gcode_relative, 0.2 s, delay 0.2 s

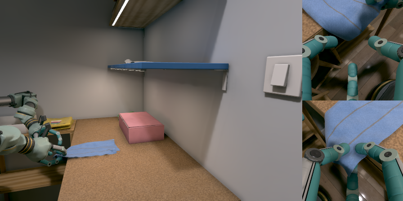R 551 -49 18, 58 58 -57, 41 -81 -41, 11, tips 0 -14 147, 12 7 147, -12 7 147. L 499 65 8, 57 -58 -58, -41 -81 41, 55, tips 0 36 147, 31 -18 147, -31 -18 147. Base. Camera 685 -880 385, 30 94 -17, 95 -31 1

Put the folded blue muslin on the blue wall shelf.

T1 G91 G1 X-1.1 Y-0.7 Z-0.7 A0.0 B0.0 C0.0 S14.5
T1 M100 (thumb) 0.0 5.7 -3.5
T1 M100 (index) -5.5 -3.1 -5.5
T1 M100 (middle) 6.6 -4.3 -6.9
T2 G91 G1 X0.0 Y0.0 Z0.0 A0.0 B0.0 C0.0 S55.2
